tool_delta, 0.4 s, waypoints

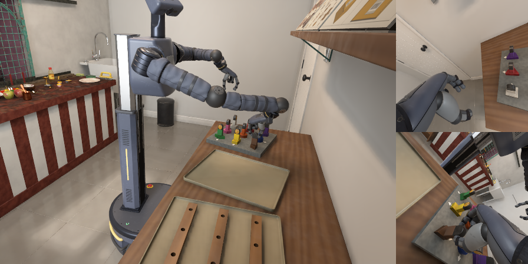R 323 503 1204, 13 96 26, -87 -1 49, 13, tips 16 26 124, 16 63 126, 6 45 63, -10 42 56, -22 41 51. L 223 355 1601, 0 100 0, -97 0 -22, 51, tips 15 -13 124, 24 -79 125, 6 -80 125, -10 -40 66, -21 -39 60. Base. Camera 597, 2 39 92, 100 -5 0

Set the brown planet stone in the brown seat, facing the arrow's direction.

R501500502500500500487t500499500i500499500m500500500r500500500l501500500 L500500500500500500501t500500500i500500500r500500499l500500500 B500500500
